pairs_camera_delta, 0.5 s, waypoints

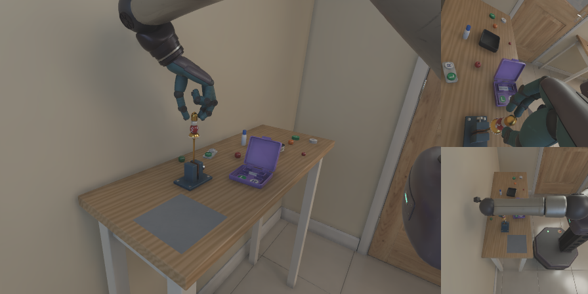R -64 -79 593, -5 93 36, 92 -9 38, 22, tips 15 29 124, 24 66 125, 6 66 125, -10 40 66, -21 39 59. Base. Camera 322, 5 -93 -35

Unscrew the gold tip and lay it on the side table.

position x=+0 y=+0 z=-1 rotation rx=-0.1 ry=-0.5 rz=-0.5 grip=-7 thumb thumb_x=+0 thumb_y=+3 thumb_z=+0 index index_x=+0 index_y=-4 index_z=+0 middle middle_x=+0 middle_y=-5 middle_z=+0 little little_x=+0 little_y=+0 little_z=+0 | base forward=+0 left=+0 turn_left=+0.0
